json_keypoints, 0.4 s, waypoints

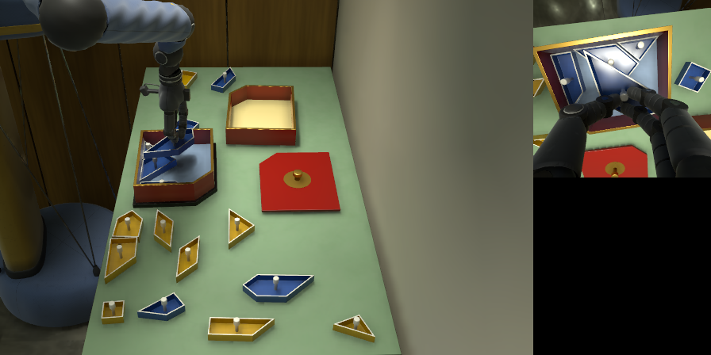R 448 -415 934, 0 4 -100, 35 93 4, 3, tips 0 -13 177, 15 17 178, -15 8 177. Base. Camera 349 -1903 1955, 19 76 -62, 97 -23 2
{"arm": {"points": [448.0, -420.5, 1054.2, 444.2, -425.9, 933.8, 452.2, -404.8, 934.7], "thumb": [0.0, -12.6, 176.5], "index": [15.2, 16.8, 178.1], "middle": [-15.2, 8.4, 177.1]}, "base": [0.0, 0.0, 0.000]}

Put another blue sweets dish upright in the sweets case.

{"arm": {"points": [438.9, -472.9, 1054.5, 434.4, -476.9, 934.2, 443.2, -458.9, 934.9], "thumb": [0.0, -10.0, 175.5], "index": [15.2, 13.9, 176.9], "middle": [-15.2, 9.3, 177.9]}, "base": [0.0, 0.1, 0.001]}
